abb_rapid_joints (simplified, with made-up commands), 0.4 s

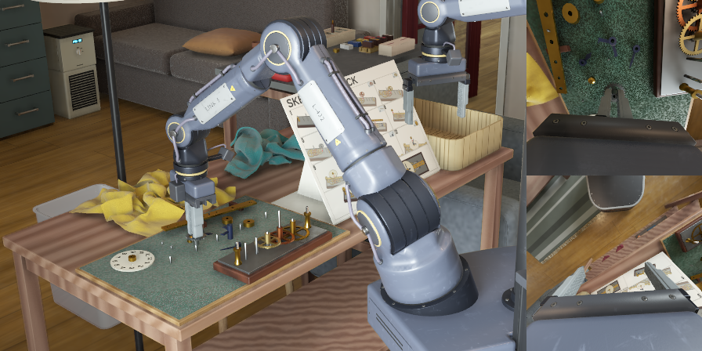R joints -34 26 -5 87 -16 77 35, 444 -42 1048, 0 0 -100, 0 100 0, 110. L joints 5 36 -39 85 7 52 66, 464 482 860, 1 0 -100, -96 -28 -1, 10. Torso joints 472. Base. Camera -1151 777 1632, 89 -25 -37, -28 -96 -4
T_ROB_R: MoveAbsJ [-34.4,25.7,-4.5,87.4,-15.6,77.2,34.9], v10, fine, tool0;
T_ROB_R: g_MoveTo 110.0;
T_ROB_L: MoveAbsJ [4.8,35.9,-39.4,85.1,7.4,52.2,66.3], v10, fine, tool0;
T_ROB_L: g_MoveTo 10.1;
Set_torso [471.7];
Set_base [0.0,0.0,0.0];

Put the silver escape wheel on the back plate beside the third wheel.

T_ROB_L: MoveAbsJ [-6.6,25.2,-43.8,96.8,-0.2,52.4,70.6], v200, fine, tool0;
T_ROB_L: g_MoveTo 0.1;
Set_base [-0.2,-0.1,0.0];
